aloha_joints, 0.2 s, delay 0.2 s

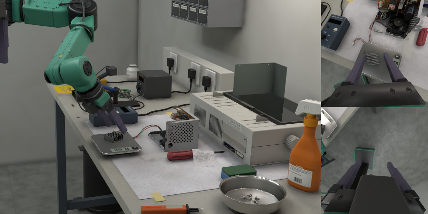R joints 120 60 -96 104 -70 105 -134, 370 -181 1106, 0 0 -100, 0 -100 0, 80. L joints 89 28 -116 104 65 -97 -30, 483 184 867, 18 57 -80, 94 -35 -3, 56. Torso joints 754. Camera 1148 -1000 1327, -39 88 -28, 91 41 3
[1.561, 0.495, -2.026, 1.818, 1.130, -1.690, -0.531, 0.70, 2.099, 1.040, -1.677, 1.812, -1.220, 1.841, -2.334, 1.00, 0.754]

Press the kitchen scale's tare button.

[1.570, 0.525, -2.003, 1.828, 1.146, -1.661, -0.571, 0.70, 2.099, 1.039, -1.677, 1.812, -1.220, 1.841, -2.334, 1.00, 0.754]
